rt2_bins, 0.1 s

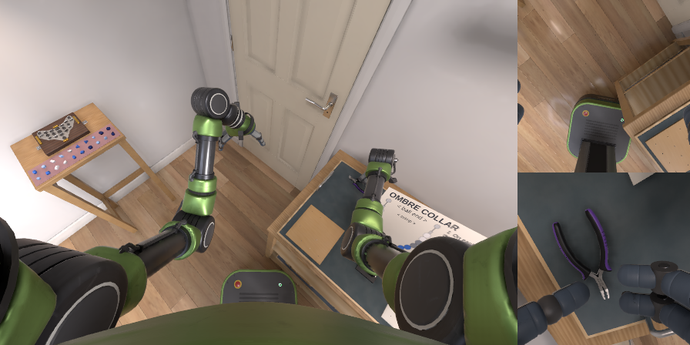R 560 -494 915, -1 0 -100, -52 85 1, 20, tips 0 -19 129, 12 18 130, -12 18 130. L 558 65 1176, 17 5 -99, 10 -99 -3, 126, tips 0 75 145, 12 -74 147, -12 -74 147. Base. Camera 101 -1 1769, 50 1 -87, 1 -100 0

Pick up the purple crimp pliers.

0 128 128 117 128 128 128 215 128 128 128 128 128 128 128 128 128 128 128 128 128 128 128 0 128 128 128 128 128 128 128 128 128 128 128 128
